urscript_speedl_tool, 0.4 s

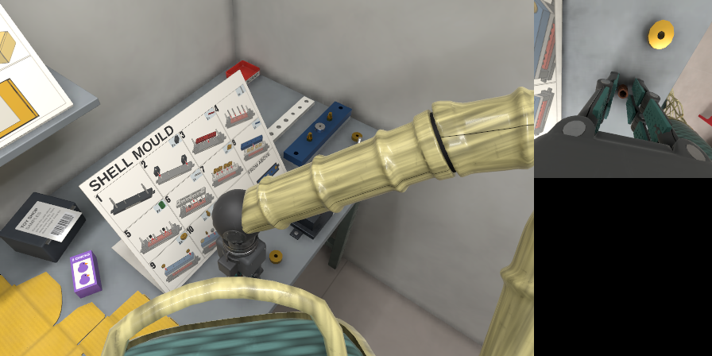R -47 754 343, -1 100 -1, 79 0 -61, 25. Camera 778, 0 78 63, 100 0 0

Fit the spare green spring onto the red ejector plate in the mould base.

speedl(in_tool([0.001, 0.002, -0.019, 0.00, 0.00, 0.00]), a=5)
rq_move(195)
